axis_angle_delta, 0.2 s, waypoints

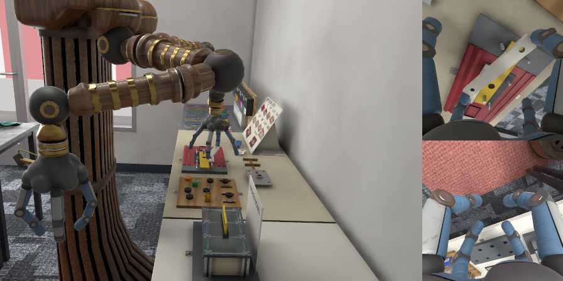R 48 -720 199, 0 0 -100, 94 34 0, 60, tips 0 -40 179, 40 0 179, 0 40 179, -40 0 179. L 443 188 99, 0 0 -100, -28 -96 0, 165, tips 0 95 179, 116 0 177, 0 -89 179, -115 0 177. Base. Camera 349 -1459 644, 5 96 -29, 100 -3 5

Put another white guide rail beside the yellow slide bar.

right position: 0.0 0.0 0.0; gripper: 6.0; thumb: 0.0 0.0 0.0; index: 0.0 0.0 0.1; middle: 0.0 0.0 0.1; ring: 0.0 0.0 0.1
left position: -3.0 4.1 0.4; rotation: 0.04 0.05 1.00 6.4; gripper: 14.9; thumb: 0.0 -1.3 0.1; index: 0.0 0.0 0.0; middle: 0.0 1.8 0.1; ring: 0.0 0.0 0.0
base: 0.0 0.0 0.0
